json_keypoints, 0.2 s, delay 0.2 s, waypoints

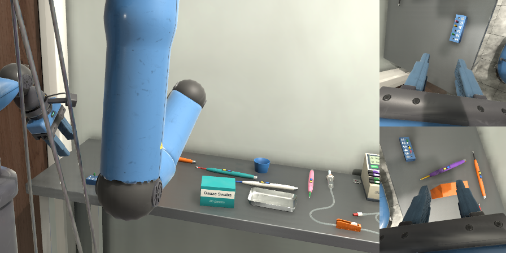R 424 -107 134, 47 51 -72, 87 -14 47, 45. L 378 113 118, 51 -22 -83, -86 -9 -51, 45. Camera -554 -448 533, 92 23 -32, 26 -96 5
{"right": {"points": [368.1, -167.8, 220.7, 396.1, -102.3, 118.8, 452.8, -111.3, 149.4]}, "left": {"points": [316.6, 140.3, 217.3, 350.3, 110.3, 101.4, 406.2, 116.4, 134.4]}}

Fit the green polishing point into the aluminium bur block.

{"done": true}
